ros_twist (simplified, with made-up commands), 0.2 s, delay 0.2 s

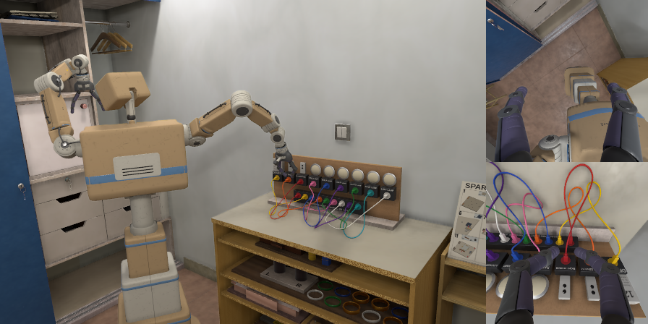R -42 -733 217, 20 -31 -93, 83 55 -1, 24, tips 0 -21 146, 0 20 147. L 333 197 588, 15 -1 -99, 0 -100 1, 126, tips 0 75 146, 0 -74 147. Base. Camera -1755 35 741, 93 -29 -23, -31 -95 -5

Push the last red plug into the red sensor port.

finished: true
